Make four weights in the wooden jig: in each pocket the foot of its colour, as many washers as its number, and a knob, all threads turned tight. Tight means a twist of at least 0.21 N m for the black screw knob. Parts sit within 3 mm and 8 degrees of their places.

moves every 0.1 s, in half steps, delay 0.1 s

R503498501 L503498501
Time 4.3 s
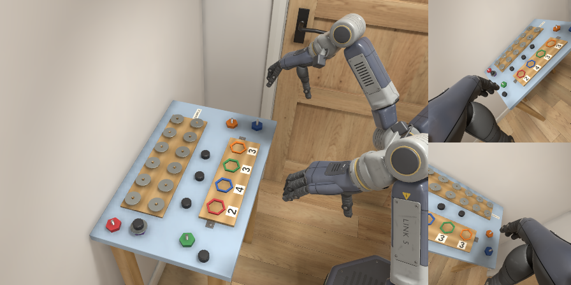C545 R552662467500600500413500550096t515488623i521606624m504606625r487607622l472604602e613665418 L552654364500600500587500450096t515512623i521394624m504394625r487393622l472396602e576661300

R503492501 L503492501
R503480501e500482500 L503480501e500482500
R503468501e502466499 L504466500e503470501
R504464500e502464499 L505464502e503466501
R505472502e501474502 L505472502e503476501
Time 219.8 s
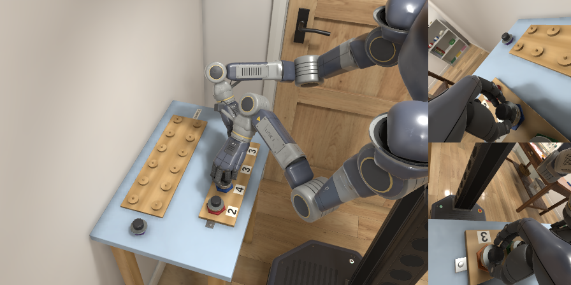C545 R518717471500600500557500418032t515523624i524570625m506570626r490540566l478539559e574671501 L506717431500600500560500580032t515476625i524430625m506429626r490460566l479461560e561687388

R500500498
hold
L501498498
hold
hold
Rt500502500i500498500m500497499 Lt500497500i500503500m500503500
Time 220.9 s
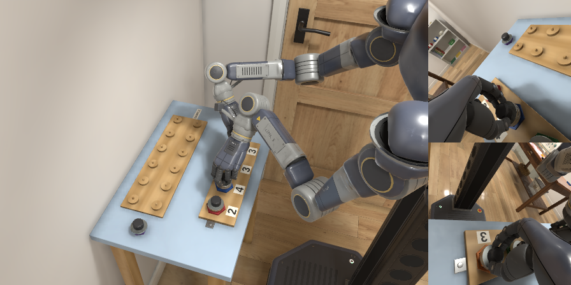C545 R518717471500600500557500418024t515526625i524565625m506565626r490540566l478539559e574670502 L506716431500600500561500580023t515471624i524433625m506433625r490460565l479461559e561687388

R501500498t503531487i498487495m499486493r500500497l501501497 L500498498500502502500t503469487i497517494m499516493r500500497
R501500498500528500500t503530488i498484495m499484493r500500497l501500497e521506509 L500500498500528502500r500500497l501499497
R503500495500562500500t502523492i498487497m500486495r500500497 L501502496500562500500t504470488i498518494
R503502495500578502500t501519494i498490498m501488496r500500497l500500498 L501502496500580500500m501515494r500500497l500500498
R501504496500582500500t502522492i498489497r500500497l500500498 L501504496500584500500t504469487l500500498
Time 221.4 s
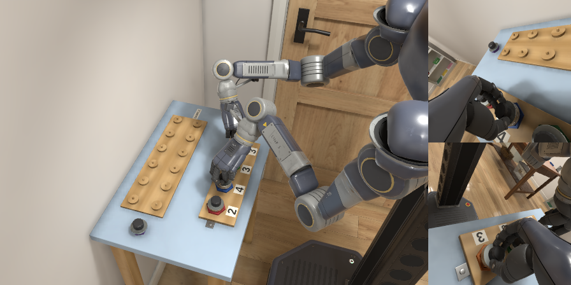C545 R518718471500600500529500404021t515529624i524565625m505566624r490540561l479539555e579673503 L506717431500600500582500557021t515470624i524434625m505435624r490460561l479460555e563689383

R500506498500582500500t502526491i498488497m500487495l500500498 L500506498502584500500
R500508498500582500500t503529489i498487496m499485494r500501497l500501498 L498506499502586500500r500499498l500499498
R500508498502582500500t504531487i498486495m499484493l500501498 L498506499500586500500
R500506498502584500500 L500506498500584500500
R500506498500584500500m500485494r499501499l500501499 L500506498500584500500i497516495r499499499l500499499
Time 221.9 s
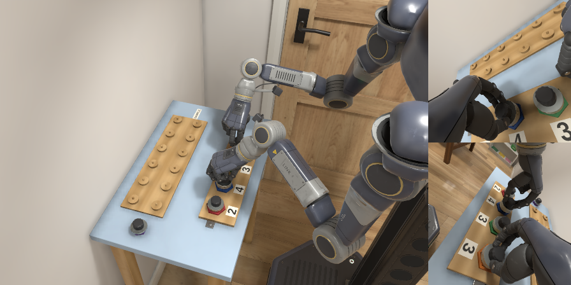C545 R519718471500600500453500411021t515529624i524564625m506565624r491541557l479540552e599686493 L506717431500600499598499481021t515470624i524435625m507435624r491459558l479460552e571694366

R500506498500582500500 L500506498500584500500
R500506500502582500500 L500506500502584500500
R500506500501582498500r500502499l500501499 L500506500502586500500r500499499l500499499
R500506500501582498500 L500506500500586500500
R500504500501582498500 L502506500500584500500
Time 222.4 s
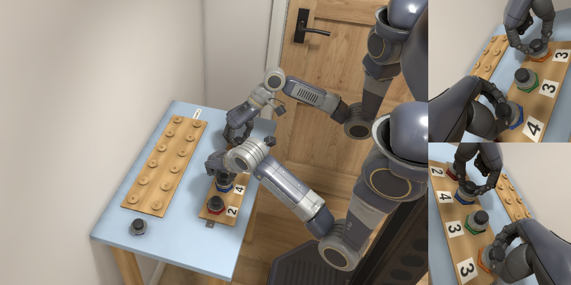C545 R518718471500600499404499470021t514529624i525564624m506565624r490542556l478542551e611694468 L505717430500600500555500417021t518470624i524434625m507435624r490458556l478458551e574695362

R500506500502584500500 L502506500500584498500t500469487m499513495r500499499
R502506500502584500500 L502504501500586498500
R502504501501582498500 L502504501500586498500
R502504501501580498500t510530488i497488496m499484493 L504504499500584498500t497469487m500512495
R502504501501580498500 L504504499500582498500
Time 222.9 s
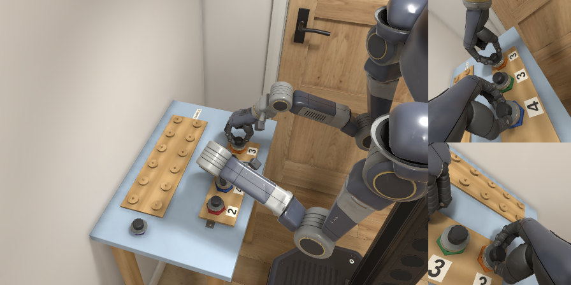C545 R518718470500600499411500546020t509530623i525563624m506566625r490543556l478542551e616695456 L505717431500600500480500402020t521470624i523434625m506437624r490457556l478458551e559692368

R503504503501580498500t514530488m499483492e431490607 L506504499500582498500t494469487i498518494m500510496
R503502503503560497500 L505502497500562498500
R503502503504528499500t516530488 L505502497498530499500t491469487
R504502501502508500500
Rt518531488 Lt489470487
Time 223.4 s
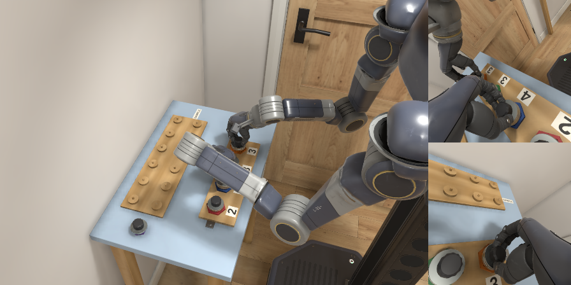C545 R518719470499600500443500582019t507530623i524563624m506566625r490543556l478542551e604693474 L505717431500600500436500423019t523470624i522433625m505438624r490457556l478458551e546686373

L502498500500500500500
hold
Rt519531487i497488496 Lt488470487
R502502501
Lt487470487i500519494
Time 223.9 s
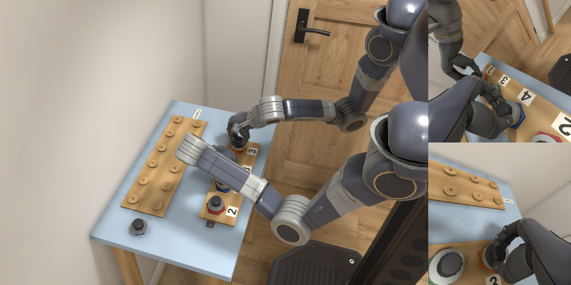C545 R518719470500600500442500582020t509530623i524563624m507566625r490543556l478542551e604693474 L505717431500600501437501422019t522470624i522433625m505438624r490457556l478458551e546686373

Rt511518495i498493498m499490496 L503500497t495483494i500511497m500505498
R502500501t500502500i500499500m500499500 L505500497498504500500t502498500i500501500m500501500
Rt499499500i500501500m500501500 L505500497498506500500t504501500i499499500m500499500
Rt500498500i500502500m500503500 Lt504502500i499497500m500497500
Rt501497500i500504500m500504500 L503502497t502503499i499496500m500496500
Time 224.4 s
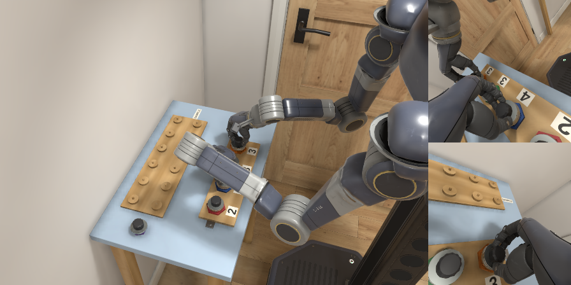C545 R518719471500600500443500582023t507528623i525564625m506567625r490543556l478542551e604693474 L505717431500600500436500423023t520472624i523431626m505437624r490457556l478458551e546686373

Rt502492500i500508500m500508500r500499502l500499501 Lt500507500i499493500m500492501r500501502l500501501
Rt505482500i500517500m500515500r500498504l500498504 Lt496518500i500486500m501482501r500501504l500502504
Rt505477501i499523501m500521501r500497505l501497504 Lt495523500i501479500m501474500r500502507l501503504
Rt505479501i499521501m500520501r500499506l501498505 Lt495522500i501480500m501473500l501502505
Rm500512500 Lt497513500i501489500m501485500r500501503l500500503
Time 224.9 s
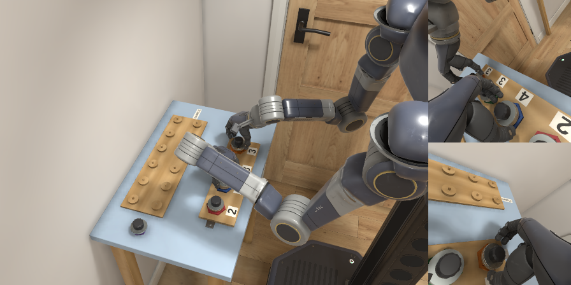C545 R518719471500600500443500582063t512508624i524585626m507586626r490540560l478539554e604693474 L505718431500600500435500424063t518492624i523413626m506414625r490459561l478460554e546686373

Rr500500504 Lm500496500r500500502l500500503
Rl500500502 Lr500500502l500500503
R502494500r500500502 L501494498m500502500
R502482500r500500502l500500502 L501482498r500500502
R502474500500498500500 L501474498500498500500r500500502
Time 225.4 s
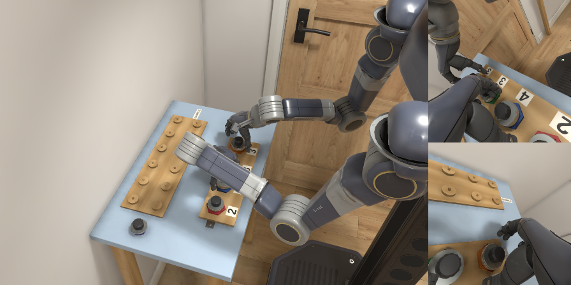C545 R518718471500600500443500582080t515499624i524594626m507594625r490540565l478539558e604693474 L505717431500600500435500424080t515501624i523406626m506405625r490459564l478461559e546686373

R502474501500494500500 L501474498500494500500
R505474503500490500500l501500501 L503474495500488500500
R508468506500484500500 L504470489500484500500
R511468512500482500500 L502468483500482500500
R514470515500480500500 L501470479500480500500
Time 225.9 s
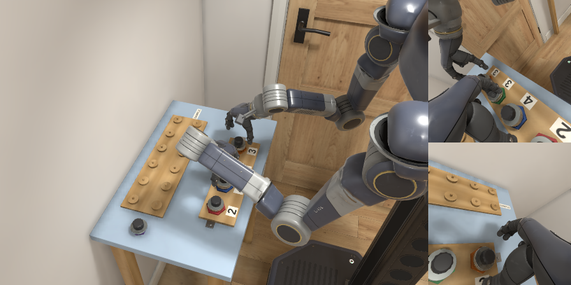C545 R519710472500600500435500576080t515499624i524594626m507594625r490540566l479539560e603693476 L505709429500600500443500418080t515501624i523406626m506406625r490459566l478461559e546686373

R514468517500480500500 L503472477500480500500
R515462519500482500500 L502464475500480500500
R514456517500482500500e498496519 L500456475500482500500
R514452517500480500500e494494528 L501454477500482500500
R514456517500480500500e492494527 L503458479498482500500
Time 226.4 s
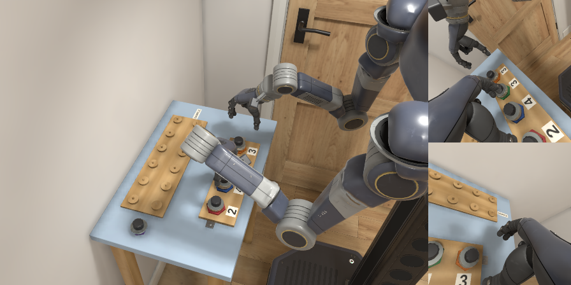C545 R523700477500600500423500563080t515499624i524594626m507594625r490540566l479539560e606693476 L505699423500600500459500409080t515501624i523406626m506406625r490459566l478461559e548688371

R512462516500482500500e493494524 L502464481498480500500
R511470510500484500500 L501472485500482500500
R506480507500486500500 L502482491500486500500
R505490503500490500500 L503490495500490498500
L501496498
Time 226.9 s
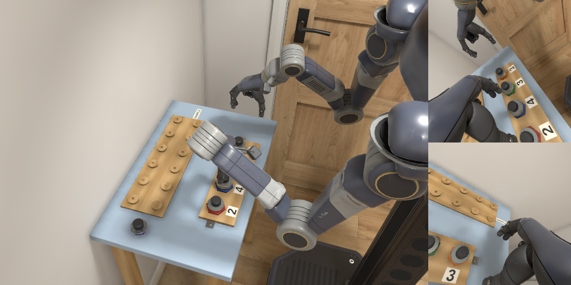C545 R525692481500600500414500550080t515499624i524594626m507594625r490540566l479539560e605691481 L505691419500600500475500403080t515501624i523406626m506406625r490459566l478461559e549688371

hold
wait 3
L504500499
hold
L504498499
hold
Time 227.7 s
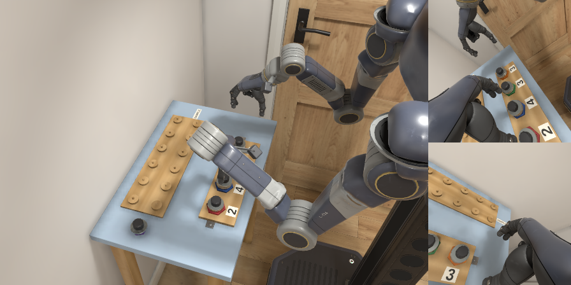C545 R525691480500600500413500549080t515499624i524594626m507594625r490540566l479539560e605691481 L506691419500600500476500403080t515501624i523406626m506406625r490459566l478461559e549688371

hold
hold
hold
hold
hold
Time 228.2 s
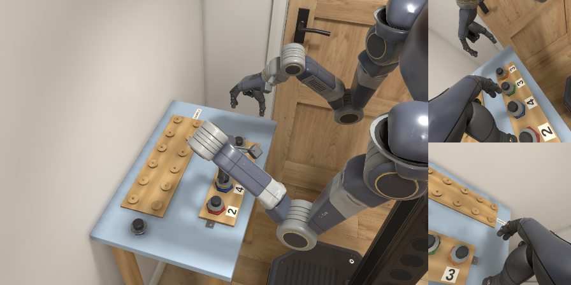C545 R525691480500600500413500550080t515499624i524594626m507594625r490540566l479539560e605691481 L506691419500600500475500403080t515501624i523406626m506406625r490459566l478461559e549688371

hold
hold
hold
hold
hold
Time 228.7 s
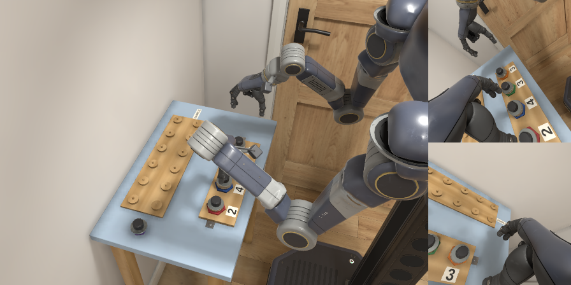C545 R525691480500600500413500550080t515499624i524594626m507594625r490540566l479539560e605691481 L506691419500600500475500403080t515501624i523406626m506406625r490459566l478461559e549688371

done
